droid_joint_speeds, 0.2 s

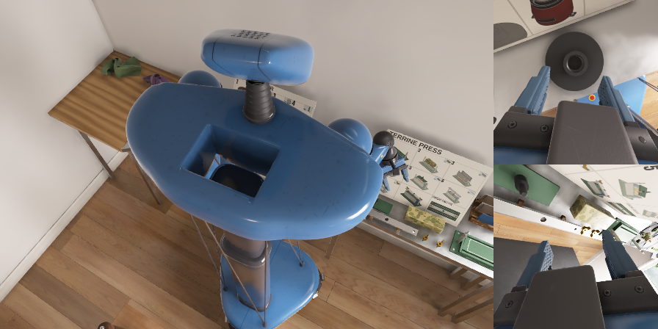R joints 15 3 106 -32 -107 -68, 406 -421 180, -13 -49 -86, 69 -67 27, 72. L joints 6 -19 114 14 -78 -40, 382 192 88, 31 -21 -93, -55 -84 1, 71. Torso joints 800. Base. Camera -506 -278 1549, 45 28 -85, 44 -89 -6

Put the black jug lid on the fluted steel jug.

[0.41, 0.48, -0.66, 0.01, 0.14, 0.02, 0.23, 0.01, -0.01, 0.01, 0.00, 0.00, -0.01, 0.25, 0.000, 0.000, 0.000, 0.00]
